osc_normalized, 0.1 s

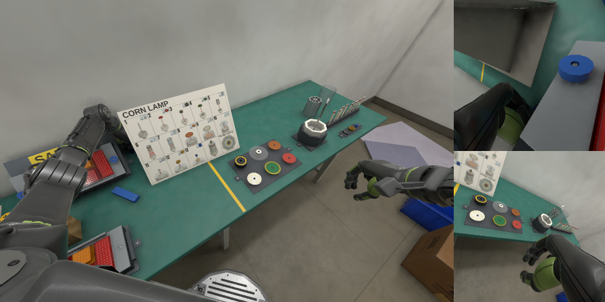R 392 -266 205, 0 0 -100, 98 22 0, 16, tips 15 32 124, 23 62 125, 6 63 126, -10 40 66, -22 39 59. L 542 571 30, 16 52 -84, -30 84 46, 0, tips 21 -44 80, 17 -48 125, 6 -44 75, -10 -40 66, -23 -39 60. Base. Head 12 48. Camera 100 17 615, 65 14 -75, 21 -98 0

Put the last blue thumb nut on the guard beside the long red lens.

[0.000, 0.000, 0.000, 0.000, 0.000, 0.000, 0.67, 0.000, 0.000, 0.000, 0.000, 0.000, 0.000, 0.000, 0.000, 0.000, 0.000, 0.000, 0.000, 0.000, 0.000, 0.000, 0.000, 0.002, -0.012, 0.000, 0.001, -0.006, 1.00, 0.000, 0.000, 0.000, 0.000, 0.000, 0.000, 0.000, 0.000, 0.000, 0.000, 0.000, 0.000, 0.000, 0.000, 0.000, 0.000, 0.000, 0.000, 0.000, 0.000]
